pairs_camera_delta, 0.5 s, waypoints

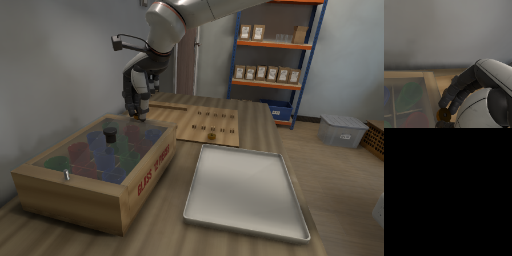R -158 -46 674, -7 91 41, -57 -38 73, 22, tips 21 44 176, 33 87 177, 8 87 177, -14 61 79, -31 59 72. Base. Camera 376, 6 -90 -42

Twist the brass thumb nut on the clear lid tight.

position x=-1 y=+0 z=+1 rotation rx=+0.3 ry=+0.1 rz=-0.2 grip=+6 thumb thumb_x=+1 thumb_y=-3 thumb_z=+0 index index_x=+0 index_y=+3 index_z=+0 middle middle_x=+0 middle_y=+2 middle_z=+0 ring ring_x=+0 ring_y=-1 ring_z=+0 little little_x=+1 little_y=+0 little_z=+0 | base forward=+0 left=+0 turn_left=+0.0
